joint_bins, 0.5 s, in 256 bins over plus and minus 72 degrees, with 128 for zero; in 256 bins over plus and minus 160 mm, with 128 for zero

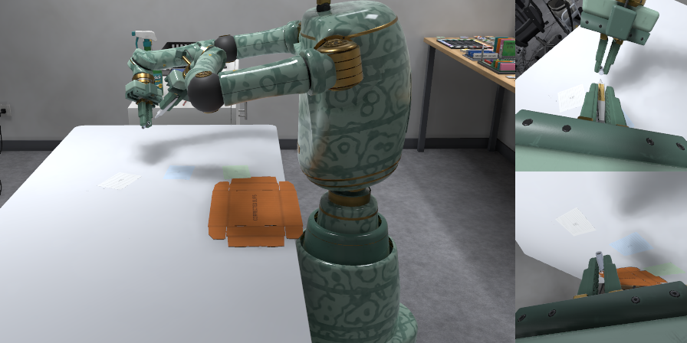R joints 87 28 -80 59 144 -88 87, 613 -108 891, -11 66 -74, -65 -61 -45, 10. L joints 91 12 -86 107 66 -96 68, 543 -70 954, 66 -28 -70, -68 -61 -40, 12. Torso joints 255. Base. Camera 307 1592 1405, -2 -93 -37, -100 2 0

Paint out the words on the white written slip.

127 132 118 154 77 174 146 1 124 141 135 110 148 151 90 1 128 128 128 128
